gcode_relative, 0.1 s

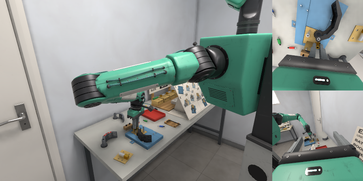R 582 -147 435, -7 100 -7, 100 7 5, 110. L 386 379 74, 9 5 -100, -48 88 0, 13. Base. Camera -344 689 546, 87 -39 -30, -42 -91 -5

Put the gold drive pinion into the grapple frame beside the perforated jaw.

T2 G91 G1 X0.1 Y-0.1 Z-3.0 A0.0 B0.0 C0.0 S7.3
